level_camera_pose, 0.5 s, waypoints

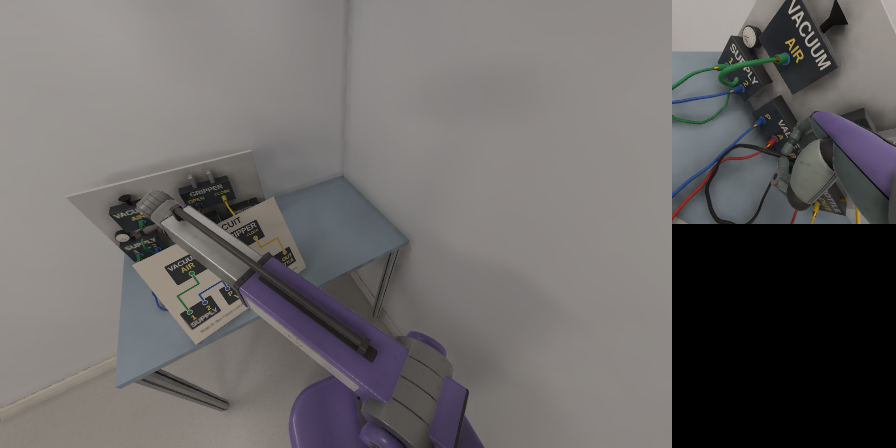R -514 618 551, 21 97 7, -66 9 74, 0, tips 18 38 104, 20 55 104, 6 33 81, -8 30 73, -17 31 64. Base. Camera 775, 0 72 70, 100 0 0
R371654388521597507434509574000t500500500i500500500m500500500r500500500l500500500 B500500500

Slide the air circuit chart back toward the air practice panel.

R372649387517598503438508578000t500508495i501491494m501498492r500498493l501499495 B500499500
